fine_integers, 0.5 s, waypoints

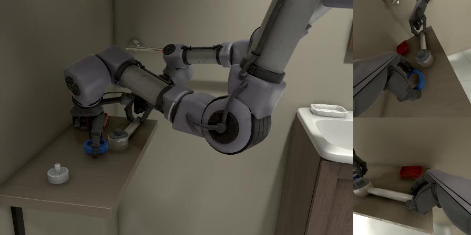R 597 10 19, -26 56 -79, 90 43 1, 15, tips 15 31 123, 22 60 124, 5 62 125, -12 43 55, -28 40 51. L 512 245 41, 1 2 -100, -76 64 0, 52, tips 14 -13 124, 24 -81 125, 5 -81 125, -12 -43 56, -28 -40 51. Base. Camera -114 748 415, 56 -75 -35, -79 -61 4
59660,951,1947,-13600,-21491,-4757,1466,1463,3150,12347,2165,6024,12407,500,6208,12486,-1176,4261,5528,-2774,4014,5093,51196,24548,4114,-13175,28327,182,5245,1447,-1346,12422,2359,-8109,12524,500,-8074,12517,-1180,-4318,5572,-2773,-4013,5115,0,0,0

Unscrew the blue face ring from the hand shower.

59336,983,1562,-13568,-21461,-4666,15,1801,6188,11035,2069,4329,11691,500,5013,12058,-1166,4265,5520,-2733,3940,5145,51126,24537,1208,-13179,28304,188,5360,1449,-1236,12422,2359,-8208,12533,500,-8175,12519,-1158,-4256,5608,-2739,-3968,5137,-10,9,3
